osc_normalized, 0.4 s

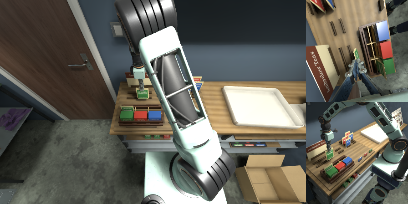R 517 207 997, 1 -1 -100, -100 0 -1, 0. Base. Head 0 55. Camera -8 135 1581, 57 0 -82, 0 -100 0

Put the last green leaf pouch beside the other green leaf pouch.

[-0.275, 0.356, 0.018, 0.000, 0.000, 0.000, 1.00, 0.000, 0.000, 0.000, 0.000, 0.000]
